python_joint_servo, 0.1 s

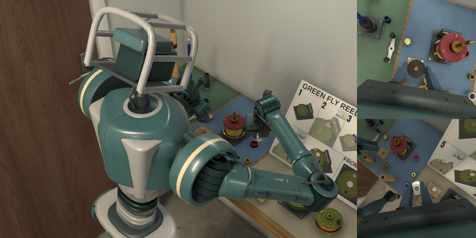R joints 62 34 -67 114 -118 81 22, 449 -46 196, 27 33 -91, 77 -64 0, 19. L joints 46 57 -69 116 -139 73 62, 456 244 87, 42 2 -91, 3 -100 -1, 45. Torso joints 461. Base. Camera -523 -843 1336, 47 60 -65, 76 -65 -4
right.servo_j([1.082, 0.595, -1.169, 1.992, -2.062, 1.421, 0.383])
right.gripper.move(0.019)
left.servo_j([0.809, 0.993, -1.205, 2.026, -2.432, 1.271, 1.079])
left.gripper.move(0.045)
torso.move(0.461)
base.move(0.000, 0.000, 0.000)

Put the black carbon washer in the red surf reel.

right.gripper.move(0.000)
left.servo_j([0.896, 0.960, -1.161, 2.036, -2.327, 1.356, 1.013])
left.gripper.move(0.035)
